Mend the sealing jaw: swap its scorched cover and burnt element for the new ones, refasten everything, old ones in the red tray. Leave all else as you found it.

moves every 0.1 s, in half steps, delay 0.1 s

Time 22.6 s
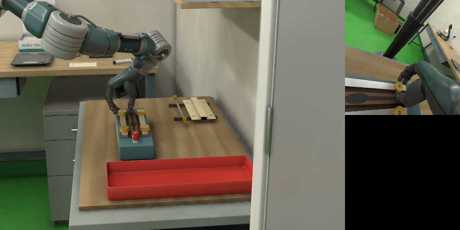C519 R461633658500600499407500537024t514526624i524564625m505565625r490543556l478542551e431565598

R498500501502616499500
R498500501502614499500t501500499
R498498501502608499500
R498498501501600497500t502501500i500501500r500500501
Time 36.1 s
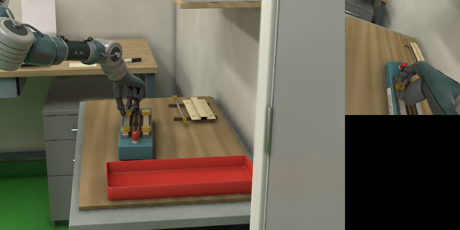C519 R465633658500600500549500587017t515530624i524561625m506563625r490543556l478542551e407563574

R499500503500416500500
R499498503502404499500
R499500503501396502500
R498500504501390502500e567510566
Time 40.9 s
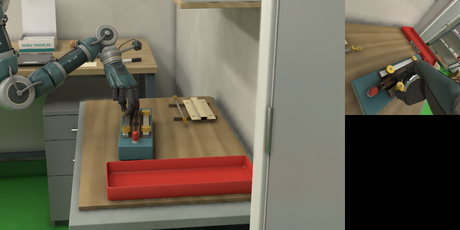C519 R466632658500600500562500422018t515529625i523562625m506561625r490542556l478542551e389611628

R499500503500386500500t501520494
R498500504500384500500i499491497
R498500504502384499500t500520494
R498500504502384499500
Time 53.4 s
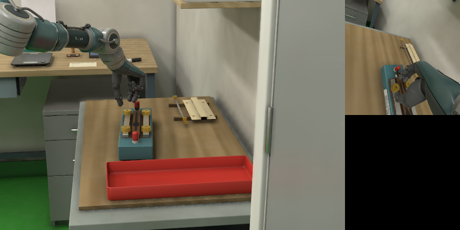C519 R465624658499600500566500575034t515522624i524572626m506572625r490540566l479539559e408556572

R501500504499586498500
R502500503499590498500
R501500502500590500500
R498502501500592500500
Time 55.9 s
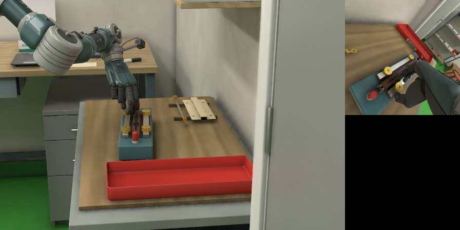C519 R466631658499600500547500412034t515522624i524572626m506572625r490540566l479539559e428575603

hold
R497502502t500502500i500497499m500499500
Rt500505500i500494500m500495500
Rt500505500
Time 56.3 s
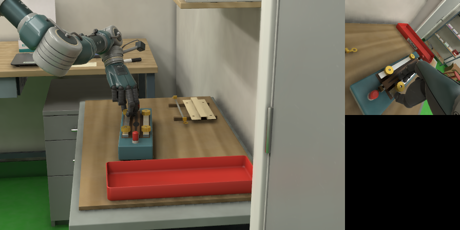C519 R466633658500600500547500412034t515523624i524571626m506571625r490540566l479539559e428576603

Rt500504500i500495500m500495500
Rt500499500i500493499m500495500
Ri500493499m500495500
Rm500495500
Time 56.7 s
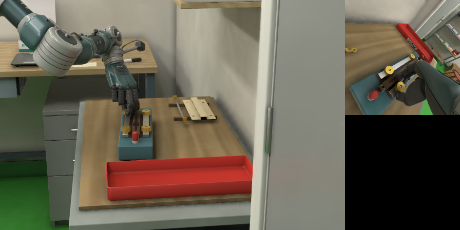C519 R466633658500600500547500412024t515527624i524565626m506565625r490540566l479539559e428576603

Ri500496500m500498500
Ri500496500m500501500
Rt500505499i499499500m500497499
Rt501512497i499496498m500494497r500501498l500501498
Rt501518495i498493497m499491496r500500497l501500497
R497500502500496500500t501516496i499492497r500500497l501500497
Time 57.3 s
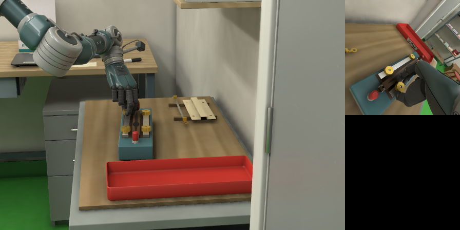C519 R466633658500600500547500412019t515527624i524561625m506562625r490540566l479539559e428576603

R497500502500462500500r500500497l501500497
R497500502500420500500m500491497r500500497e488456438
R498500501500394500500r500500497l500500498
R498500501500386500500r500500497l500500498
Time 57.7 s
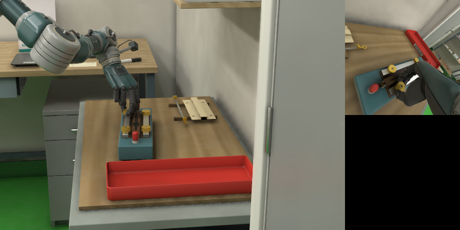C519 R466633658500600500570500428017t516529624i524560625m506561625r490540561l479539555e427572597

R498500504500384500500e461434415
R498500504500384500500t499515496r500501497l500501498
R497500502501386502500
R497500502501390502500e472436454
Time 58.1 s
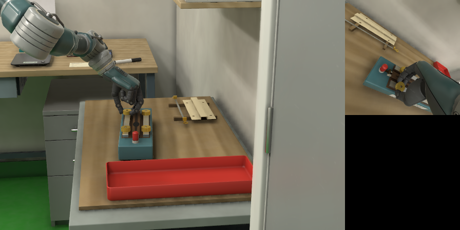C519 R466633658499600500600501503017t516528624i524560625m506561625r490540558l479540553e420559581

R496500501502404499500
R496500501502420499500r499501499l500501499
R496502501501430502500
R497502502501438502500e536438515
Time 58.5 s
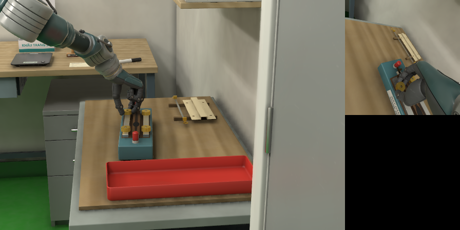C519 R465633658499600500574501567017t515529624i524560625m506561625r490541557l479541552e417547575

R497500502500450500500r500502499l500501500
R497500499500458500500e534454523
R499502498500462500500t500514496i499494498e520480516
R500502500500462500500t500510497i499496499m500493497e502512503
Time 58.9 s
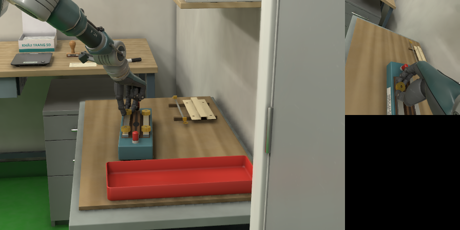C519 R465633658499600500543500590017t515529624i524560625m506561625r490543556l478542551e424536578

R498502501500462500500t499512497i499495499
R497502499500454500500t499514496i498494498m500492497e488548496
R497502499498434501500t499515496i498493498e496562508
R496500501498414501500
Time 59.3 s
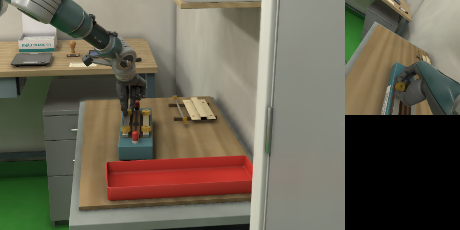C519 R465633658499600500516500599018t516528624i524560625m506561625r490543556l478542551e424540579

R496500501500400500500
R496500501500390500500m499491496
R496500501500386500500e558516574
R497500499498384501500
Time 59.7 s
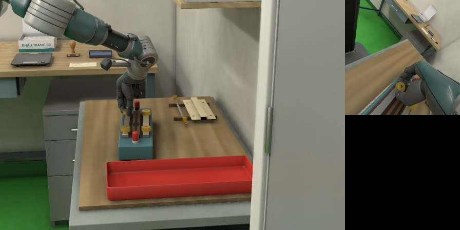C519 R465633658500600500449500586017t515529624i523560625m506561625r490543556l478542551e430549587

R497500499497384499500
R497500499497384499500e550496584
R497500499497384499500
R498500501497388499500
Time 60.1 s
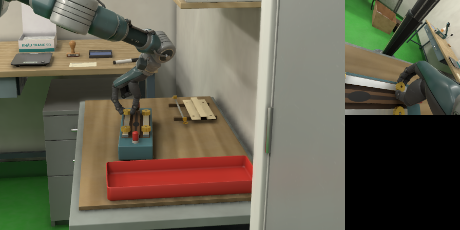C519 R465633658500600501402500520017t515528624i523560625m506561625r490543556l478542551e441549603

R498498501497422499500
R498498501498466501500
hold
Rt499514496i500495498m500493497
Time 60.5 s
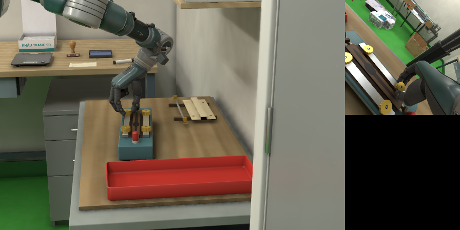C519 R465633657500600501406500466017t515528624i523560625m506561625r490543556l478542551e445548612

Rt499510497i500497499m500495498
R498494504t499508498i500498499
R498488504
R498480504t499507498m500495498
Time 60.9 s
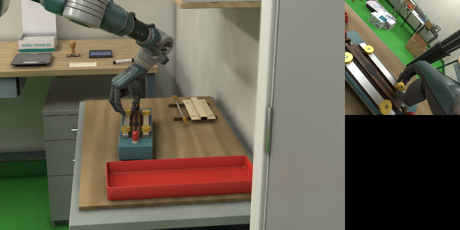C519 R465632657499600500406500466018t514528624i524560625m506561625r490543556l478542551e445548612

R498474504499500498500e503482498
R497480502i499498500
Rt500507499i499499500m500496499
Rr500500501
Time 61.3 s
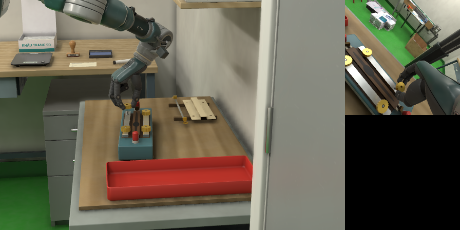C519 R465628658500600500406500465019t514527624i524560625m506561625r490543556l478542551e446546611

Rt500506499
Rm500495498l501499501
hold
R496498505500506500500
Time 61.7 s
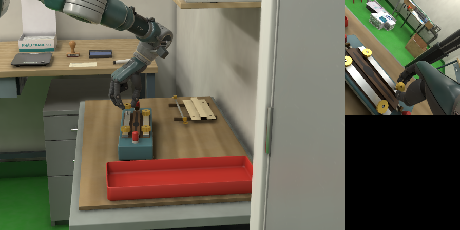C519 R465628658500600500406500465019t514528624i523561625m506562626r490543557l478542551e445546611

R492494513500524500500
R484494523500546500500
R476500533499568498500
R470506539499584498500e481510464
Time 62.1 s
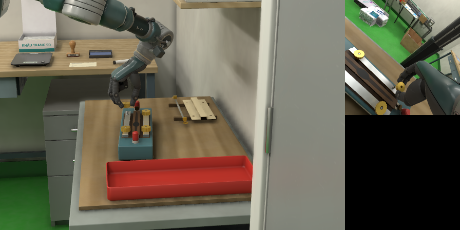C519 R464628660500600500402500482019t514528624i523561625m506562626r490543557l479541552e445547609

R468512542500592500500t501507498e477508458
R469514544502594499500t501508498i500497499m500494497
R466516544501594497500t501509498l500500499
R466518544501594497500r500500499
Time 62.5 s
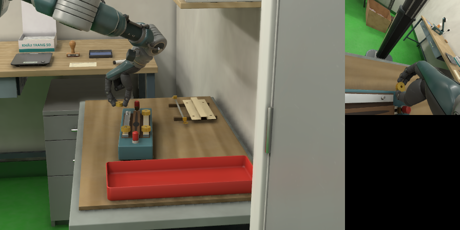C519 R458630669500600499410501544019t514528624i523561625m506562625r490543557l479541552e440549601

R467522545502594496500l500501499e467506453
R470524541502588496500e474498464
R473522535503576498500e482496476
R478520531503564498500e490500488
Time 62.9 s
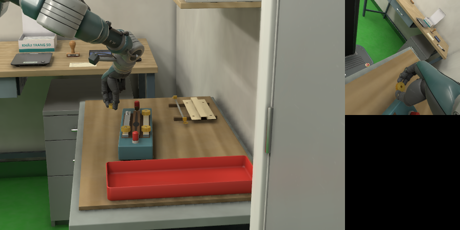C519 R451635677501600498457502590018t515528624i524560625m506561625r490543556l478542551e433550592

R478520529501558497500e489512490
R475520528502556499500e475542488
R475518528502556499500e456574484
R479518526502556499500e449584488
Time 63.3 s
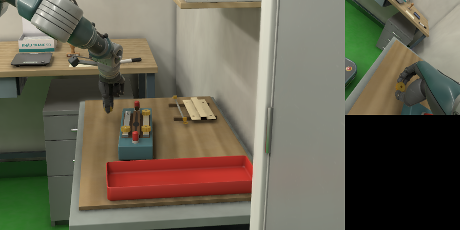C519 R447639683501600498500502600018t515528624i524560625m506561625r490543556l478542551e430554590

R484520523501550497500e450580497
R489522519501540497500
R493524512501524497500
R496524505t500507498i500498499m500495498
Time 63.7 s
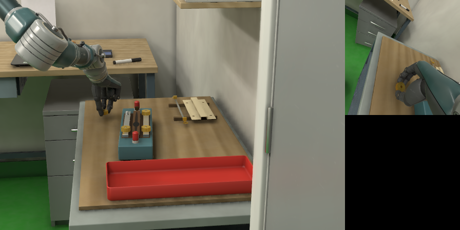C519 R444643688501600499535501594018t515528624i524560625m506561625r490543556l478542551e421570589

R498516501t500506499i500499500m500496499
R498506501t500504499m500497499
Rt500502500m500499500
Rt500499500i500501500m500500499
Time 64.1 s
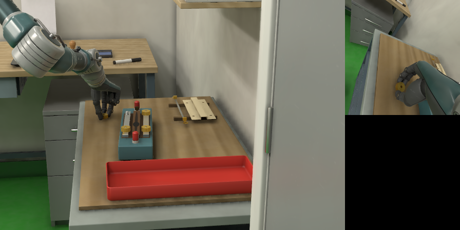C519 R443646688502600499539500592019t515527624i524560625m506562625r490543556l478542551e419573590

Ri500502500m500501500
Rt500498500i500503500m500502500
Rt500497500i500504500m500503500
Rt500493500i500509500m500507499r500499501l500499501
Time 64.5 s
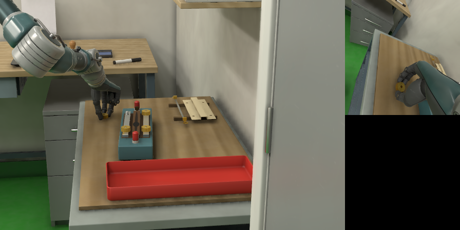C519 R444646689502600499539500592021t515527624i524561625m506563625r490543556l478542551e419573590

Rt500492501i500511501m500508500r500498504
Rt500492500i500511500r500499504l501498505
Rt500494501i500509501m500502501r500499507l500499503
Rt501495500l501499506
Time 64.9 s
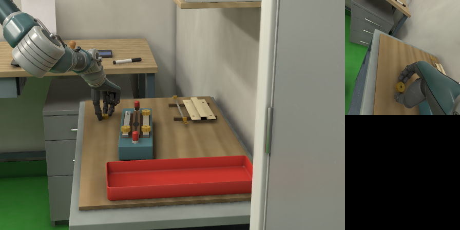C519 R444646689502600499539500592035t515521624i524570625m506571625r490541559l478541553e419573590

Rt501500501i500503501r500499505l501499505
Rt501505499i500501500m500498499
Rt500511499i500497500m500496499r500500499l500500499
Rt501513498i500495500m500495499r500500497
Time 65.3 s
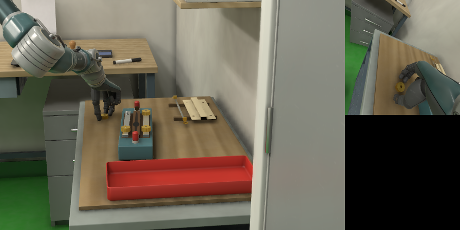C519 R444646688502600499539500592039t515519625i524574625m506571625r490540566l479539559e419573589

R498500501m500497499l501500497
R499484498t500495501i500499500m500503501r500500502l500500502
R501464494498506501500r500500502l500500502
R507458493500516500500t499493501m500504501r500500502
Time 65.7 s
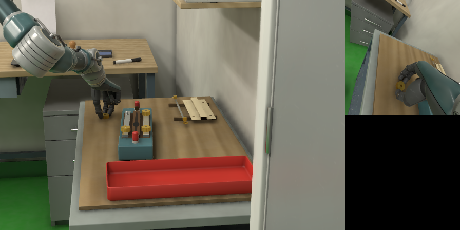C519 R444645688502600499539500592025t516529623i524570625m506568625r490540563l479539557e419572589

R507476496500514500500r500500501l500500501
hold
hold
R493506504499492498500
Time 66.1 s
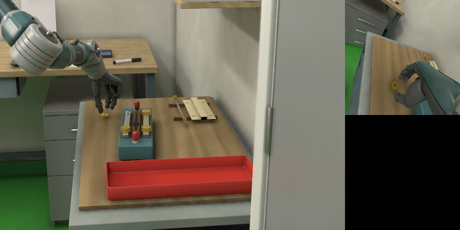C519 R445640687501600499546500589034t515522624i524571625m506572626r490540566l479539559e418571588

R492508505499490498500
R506488494500514500500
R526462478502544499500
R542446463502570499500
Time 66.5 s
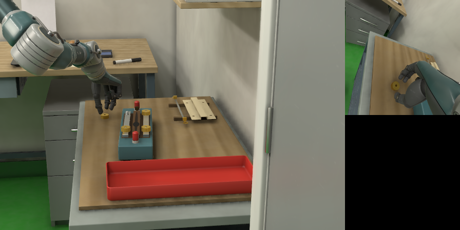C519 R445640687502600499546501589034t515522624i524571625m506572626r490540566l479539559e418571588

R552442456503584501500
R558446453503590501500e491510501
R559454454502590499500e504512514
R559470454500590500500
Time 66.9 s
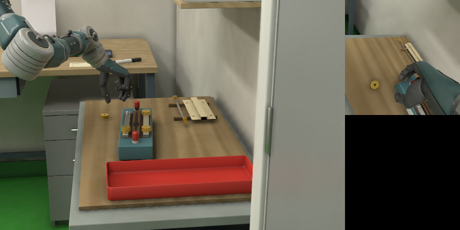C519 R456628678500600500587500550034t515522624i524571625m506572626r490540566l479539559e414573585

R557488456500590500500
R556500454500590500500
R556504454500590500500e520530549
R555504457500586500500e524524551
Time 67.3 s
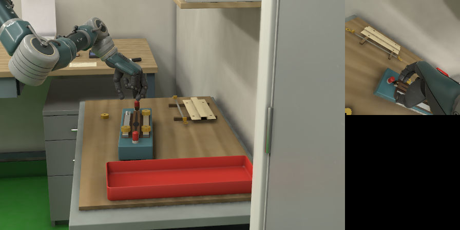C519 R469625668500600501599500487034t515522624i524571625m506572626r490540566l479539559e416579592

R550506463498578501500e523520550
R533514474498554501500
R517522486498530501500
R504516495
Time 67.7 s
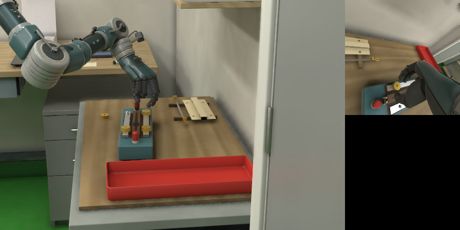C519 R479627660500600501578501438034t515522624i524571625m506572626r490540566l479539559e420584602

R500506500499504498500
R498500501
hold
hold
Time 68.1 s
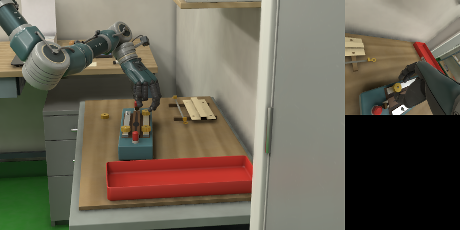C519 R480629659500600500575500434034t515522624i524571625m506572626r490540566l479539559e420585603

R498506501
R498514501
R499518503
R498516504
R497510502
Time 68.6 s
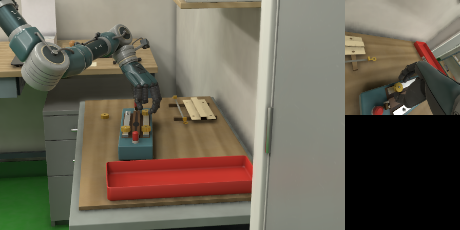C519 R480632659500600500575500434034t515522624i524571625m506572626r490540566l479539559e419585603

hold
hold
Rt500503500i500498500m500497500
Rt500505500i500495500m500495500
Rm500495500
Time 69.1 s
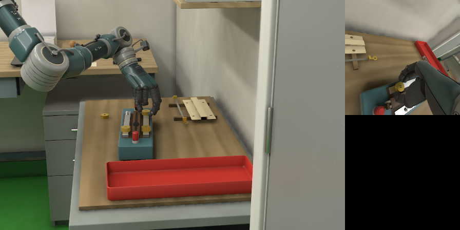C519 R480633659500600501575500434034t515522624i524571625m506571626r490540566l479539559e419586603

Rt500504500i500495500m500494500
Rt500504500i500495500m500494500
Rt500504500i500495500m500494500
Rt500505500i500495500m500494500
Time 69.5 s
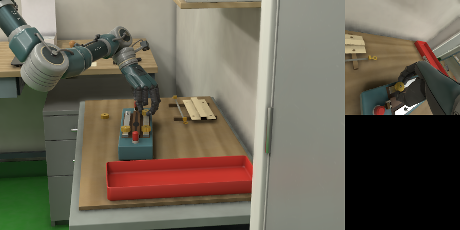C519 R480633659500600501575500434023t515526624i524565625m506564626r490540566l479539559e419586603

Rt500500499i500495500m500499499
Rt500506498i499498499m500497498
Rt501517495i499494497m500493496r500500498l500500498
Rt502527492i498490496m499488495r500500497l501500497
Rt503528491i498488496m499487495
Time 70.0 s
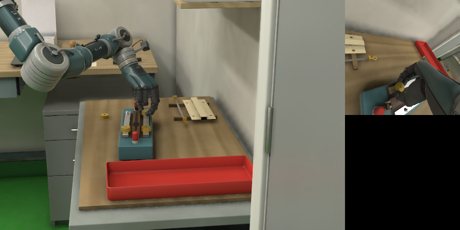C519 R480633659500600500575500434019t515527624i524561625m506561625r490540565l479539559e419586603

R498500501500492500500r500500497l501501497
R499500503500454500500m500487494r500500497
R499500503500412500500l500500498e480454422
R498500501500390500500r500500497l500500498
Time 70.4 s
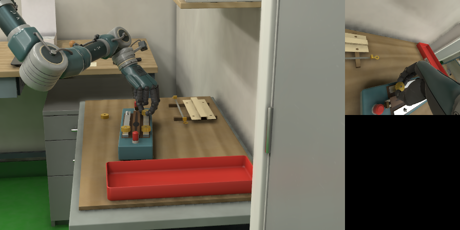C519 R480633659500600500583501444017t516529624i524561625m505561625r490540561l479540555e418584600

R498502501499386498500
R498502504501386497500t499526490i498487495r500501497l500501498e482430428
R496502505500388500500
R498502504500404500500e507432464
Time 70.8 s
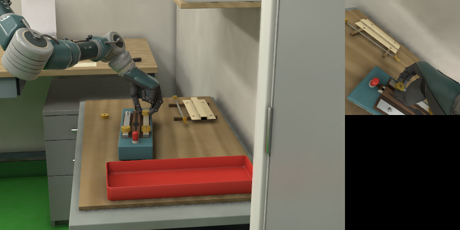C519 R480633659499600500598501520017t518529624i524561625m506561625r491540558l479540553e414571583

R497502502502420499500r499501499l500501499
R498502501502428499500
R498502501502430499500
R498502501502432499500t498525491i498489496r500501499
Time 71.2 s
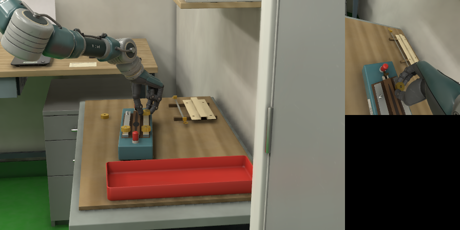C519 R479633659499600499568501574016t517530624i524560625m506561625r490541557l478541552e417559579

R498502501502432499500
R498500501500428500500
R499500503500418500500e532508534
R499500503502408499500
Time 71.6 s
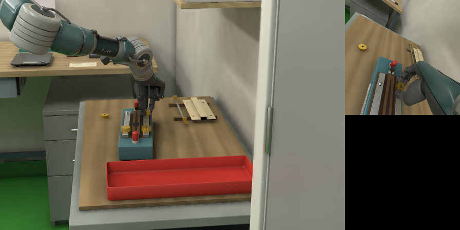C519 R479633659499600499524501597017t516529624i524560625m506561625r490542556l478542551e421558582

R499500503502398499500
R499500503500390500500e559510579
R499500503500386500500
R497500502500384500500
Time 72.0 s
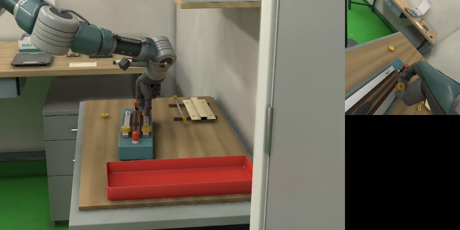C519 R479633659500600500455500589017t516529624i523560625m506561625r490542556l478542551e431560594

R498500504497384499500e556492597
R498500504497384499500t499522492i499491497m500489495r500501499
R498500504497384499500t499509498i499496499m500495499
R497500502498390501500t500499500i500501500m499500500r500499500e529482567
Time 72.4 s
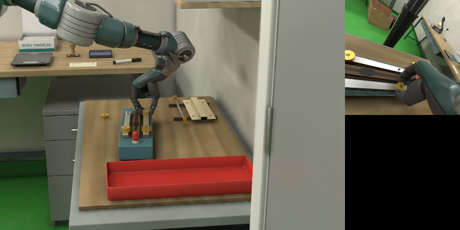C519 R479633658500600501404500527017t516529624i524560625m506561625r490542556l478542551e442559612

R498500504498458501500t500499500m499501500r500499500
R498500504500546500500t500499500i500502500m500502500
R498500501500598500500t499499500i500502500m500503500
R497500499500612500500t500497500i499504500m500504500
